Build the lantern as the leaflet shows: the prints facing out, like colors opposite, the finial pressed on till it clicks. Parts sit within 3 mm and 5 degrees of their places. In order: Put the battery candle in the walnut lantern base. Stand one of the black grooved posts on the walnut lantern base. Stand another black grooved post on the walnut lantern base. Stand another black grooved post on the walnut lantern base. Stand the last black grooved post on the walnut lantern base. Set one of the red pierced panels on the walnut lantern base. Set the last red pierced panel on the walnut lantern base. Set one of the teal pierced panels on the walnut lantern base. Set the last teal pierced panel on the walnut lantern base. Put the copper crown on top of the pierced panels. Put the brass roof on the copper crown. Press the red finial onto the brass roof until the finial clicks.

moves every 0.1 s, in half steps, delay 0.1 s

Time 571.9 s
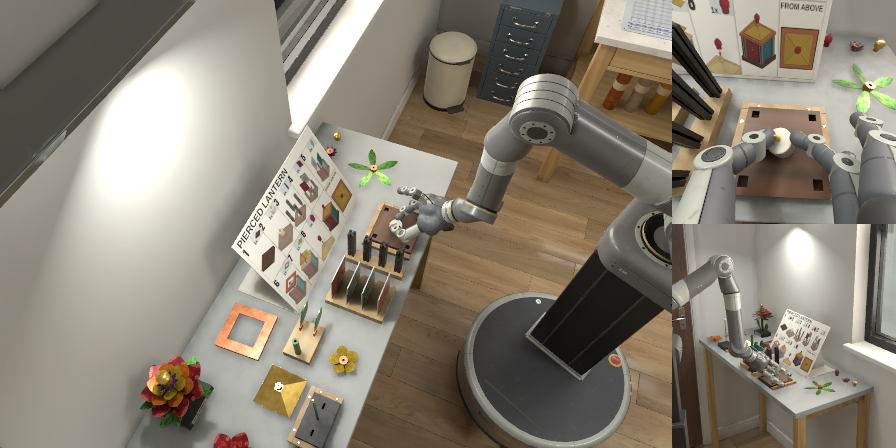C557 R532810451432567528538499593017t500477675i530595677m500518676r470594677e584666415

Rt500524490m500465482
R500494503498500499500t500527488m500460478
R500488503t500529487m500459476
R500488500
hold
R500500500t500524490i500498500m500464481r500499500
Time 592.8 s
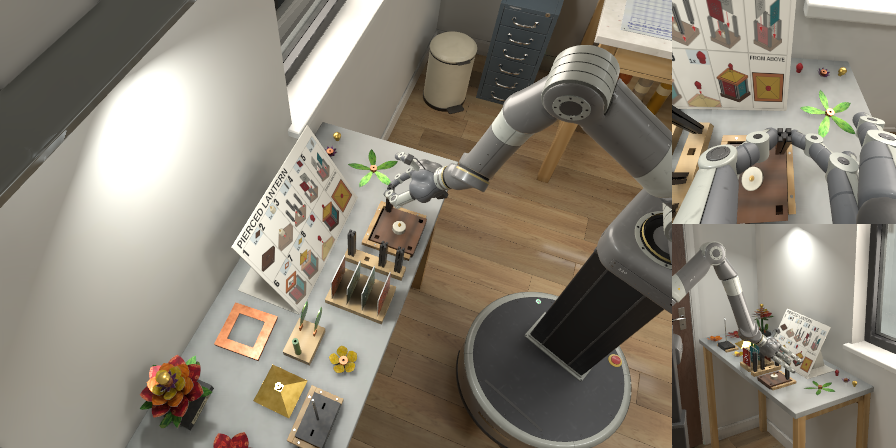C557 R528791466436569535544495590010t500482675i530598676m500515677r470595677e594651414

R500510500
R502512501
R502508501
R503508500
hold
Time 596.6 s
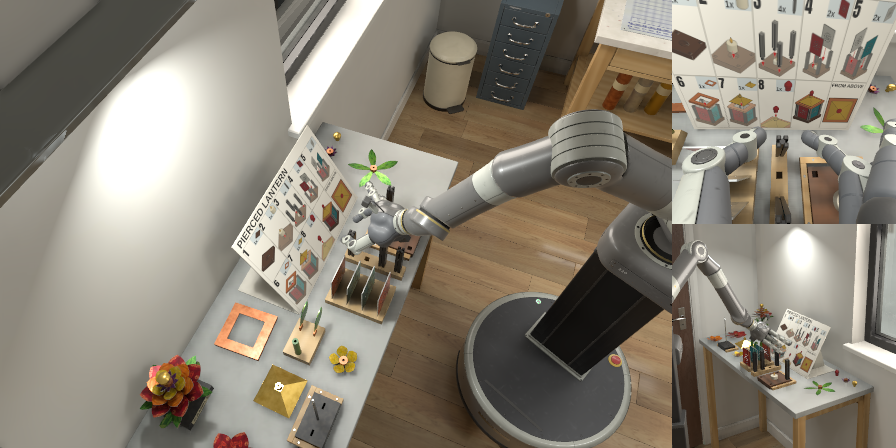C557 R500785429436568534543496590047t500464676i530625657m500534678r470624657e589653380

R501506498t500506500m500495500
R501516498500502500500
R501526498m500495500
R500530500t500506500m500495500
R502526501t500506500m500495500
R502518501m500495500
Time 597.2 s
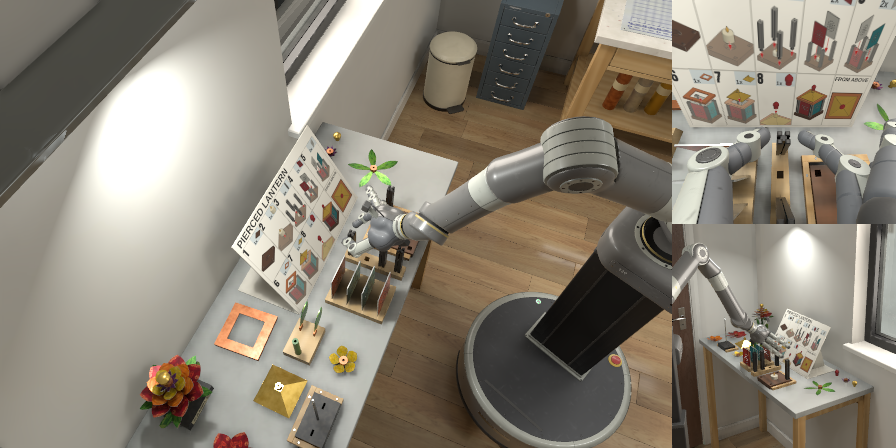C557 R500790429436568535544496590035t500470676i530625657m500529678r470624657e587657380

Rt500506500m500495500
R501502498t500505500m500495500
Rt500505500m500495500
R500500500t500505500m500495500
Rt500505500m500495500
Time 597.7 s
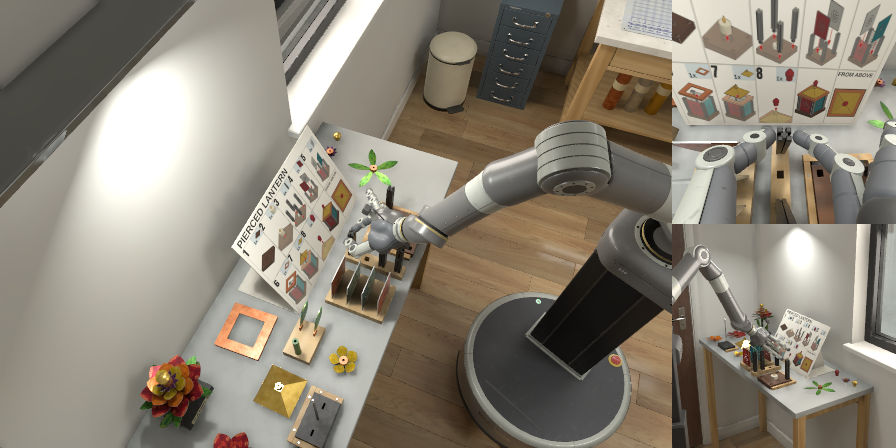C557 R500792429436568535544496590020t500478676i530625657m500521678r470624657e586658380

Rt500505500m500495500
Rt500505498m500492497
Rt500516493i500497503m500474488r500495505
Rt500527486i500493506m500459476r500493506
Rt500530484i500493506m500456473r500493506
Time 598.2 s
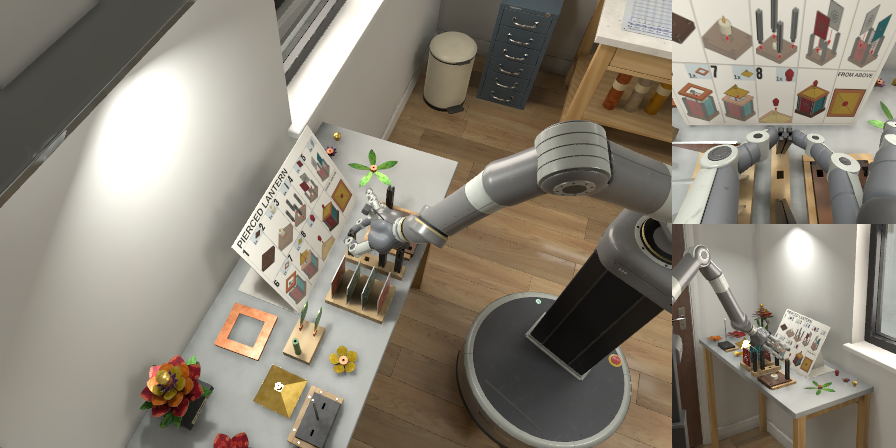C557 R500792429436568535544496590012t500482676i530624658m500517678r470624658e586658380

Rt500530484i500492506m500455473r500492506
Ri500492506r500492506
Ri500492506r500492506
Ri500492505r500492505
R500496500i500492505r500492505
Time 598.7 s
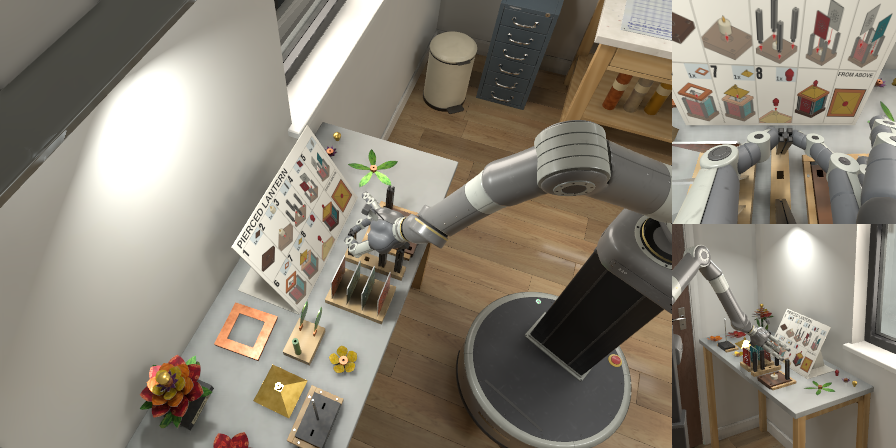C557 R500792429436568535544496590010t500483675i530613667m500517677r470612667e586658380

R500488500
R503476500i500493504r500493504
R509462494
R516456491i500494503
R530470502i500496502r500497501
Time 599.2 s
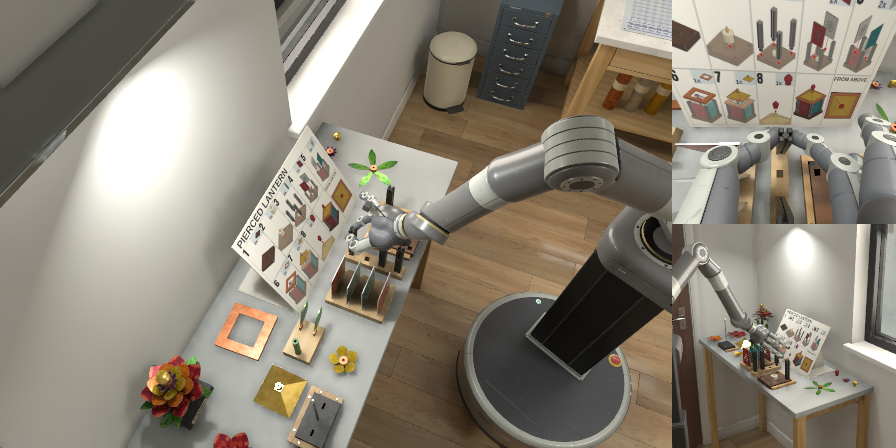C557 R501787429436568535544496590010t500483675i530602673m500517677r470601674e588654380

R549490517501498498500e516476516
R561502538501496498500i500497501r500497501e512480538
R564506552501496498500i500497501r500496501e509482557
R551510553500496500500e503492558
R531514546500496500500i500498501r500498501
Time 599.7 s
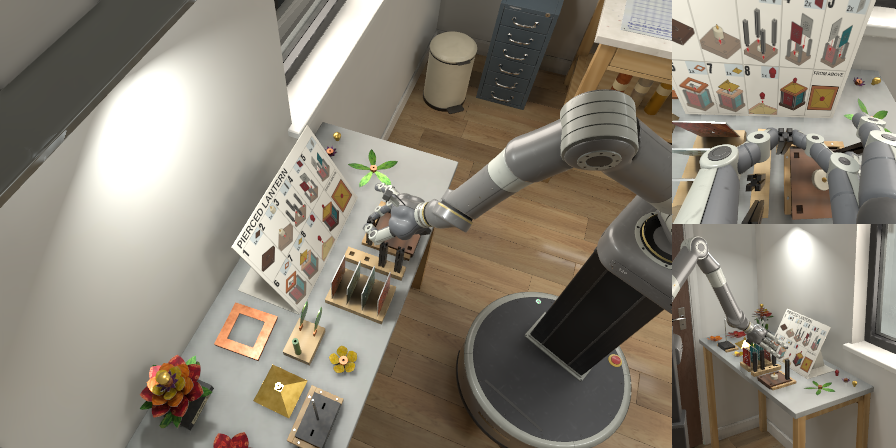C557 R514784435436569534542494590010t500483675i530597676m500517677r470597675e593647387

R511520530
R500518517
R498510506
hold
R502500501
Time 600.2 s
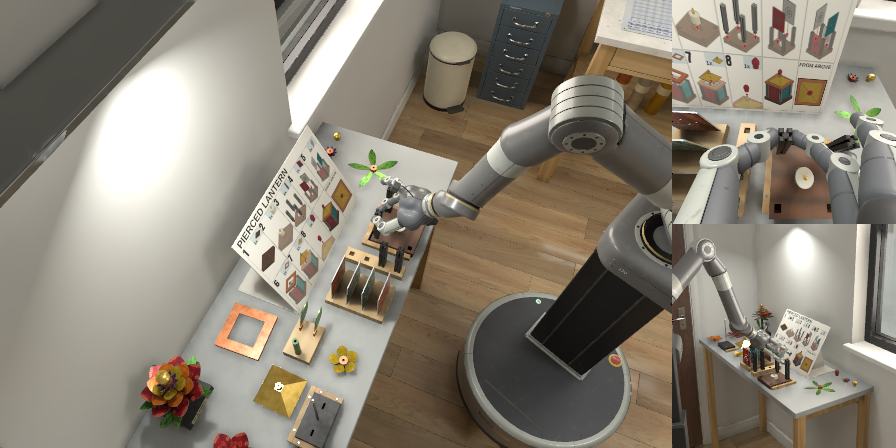C557 R518788443435569533540494591010t500483675i530595676m500517677r470595676e591649395

hold
R500500500
hold
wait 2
R500502500
R500506500
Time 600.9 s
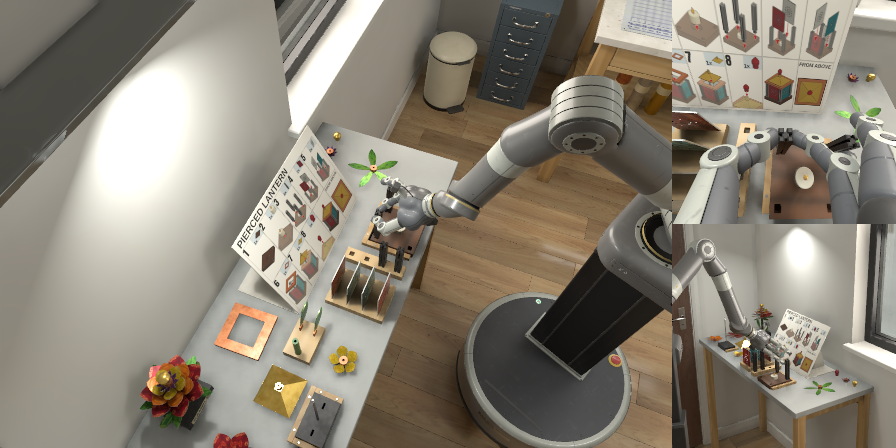C557 R518788443435569533541494591010t500483675i530595676m500517677r470595676e591649395

R498510499500502500500
R498510499
R501510498500502500500
R501510498
R500510500
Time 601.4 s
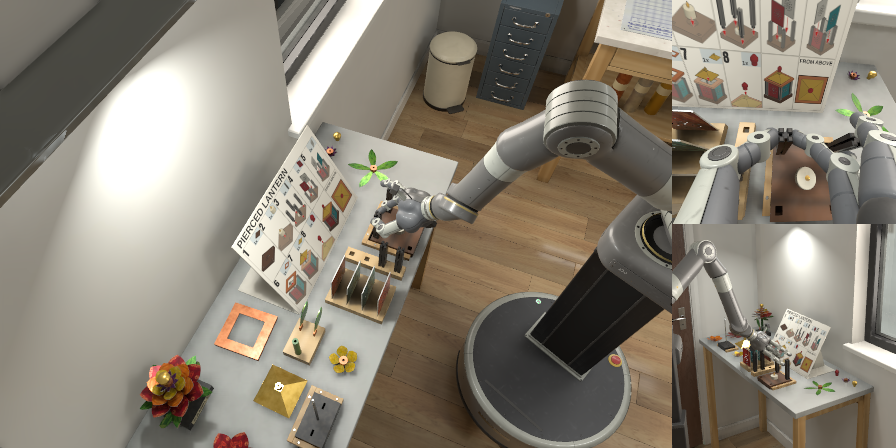C557 R518791443436569534542494591010t500483675i530595676m500517677r470595676e590651394

R500510500
R500510500
R500508500
R500508500498500499500
R500508500
